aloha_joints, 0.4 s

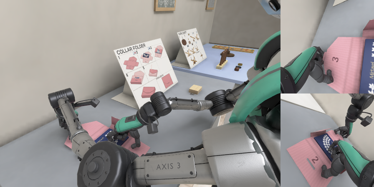R joints 42 12 -61 106 11 -75 38, 457 106 829, 10 6 -99, 86 49 12, 37, tips 15 11 113, 15 83 114, 6 44 74, -10 41 66, -22 39 60. L joints 65 23 -48 57 55 -66 -21, 668 171 822, -5 17 -98, -77 62 15, 30, tips 16 -16 107, 16 -78 107, 7 -44 74, -10 -40 66, -22 -39 60. Torso joints 235. Base. Camera 134 456 1289, 51 -73 -46, -81 -58 1
[1.142, 0.401, -0.833, 1.003, 0.956, -1.155, -0.358, 0.31, 0.016, -0.016, 0.107, 0.016, -0.078, 0.107, 0.007, -0.044, 0.074, -0.010, -0.040, 0.066, -0.022, -0.039, 0.060, 0.731, 0.215, -1.060, 1.851, 0.187, -1.308, 0.669, 0.39, 0.015, 0.011, 0.113, 0.015, 0.083, 0.114, 0.006, 0.044, 0.074, -0.010, 0.041, 0.066, -0.022, 0.039, 0.060, 0.235, 0.000, 0.000, 0.000]

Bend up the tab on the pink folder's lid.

[1.002, 0.494, -0.729, 1.128, 1.139, -0.984, -0.601, 0.30, 0.016, -0.016, 0.107, 0.016, -0.077, 0.107, 0.007, -0.044, 0.074, -0.010, -0.040, 0.065, -0.021, -0.039, 0.059, 0.730, 0.214, -1.061, 1.837, 0.193, -1.309, 0.665, 0.40, 0.015, 0.011, 0.113, 0.015, 0.084, 0.115, 0.006, 0.044, 0.074, -0.010, 0.040, 0.066, -0.021, 0.040, 0.060, 0.235, 0.000, 0.000, 0.000]
